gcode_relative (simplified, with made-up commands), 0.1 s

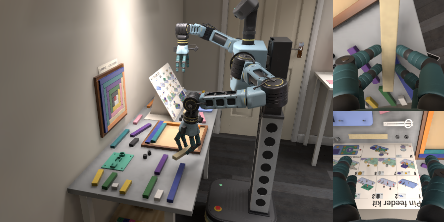R 409 -43 306, 0 0 -100, 0 100 0, 112, tips 19 -66 131, 19 66 131, -19 66 131, -19 -66 131. L 276 495 82, 10 -4 -99, -89 44 -10, 20, tips 18 18 131, 19 -18 131, -19 -18 131, -19 18 131. Base. Camera 93 1489 675, 24 -89 -38, -97 -26 -1

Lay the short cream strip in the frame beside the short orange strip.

T2 G91 G1 X7.3 Y-26.2 Z0.2 A-0.8 B-1.1 C-5.1 S5.0
